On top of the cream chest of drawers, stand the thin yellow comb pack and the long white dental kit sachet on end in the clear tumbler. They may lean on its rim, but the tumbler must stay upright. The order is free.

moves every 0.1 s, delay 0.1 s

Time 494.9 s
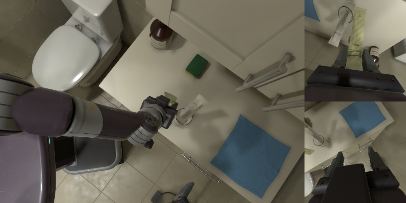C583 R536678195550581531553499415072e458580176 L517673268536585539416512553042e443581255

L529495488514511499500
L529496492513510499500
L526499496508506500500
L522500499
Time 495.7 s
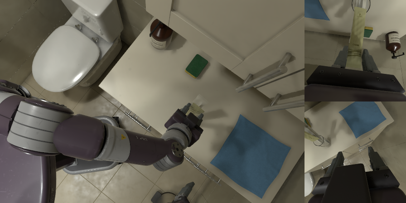C583 R536678195550581531553499415072e458580176 L534672263544575549426500567042e451592250

L499501501
L500508500
L500515498
L498522497
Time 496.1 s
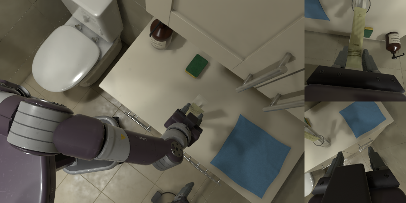C583 R536678195550581531553499415072e458580176 L535675262543575549425499566042e453594250

L497525497
L496528497
L495531497
L496529498
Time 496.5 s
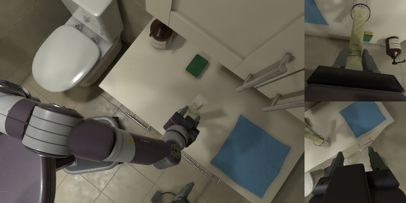C583 R536678195550581531553499415072e458580176 L534688261543575550425499566042e456601248

L498524499
L499517500
L498511501
L498506501
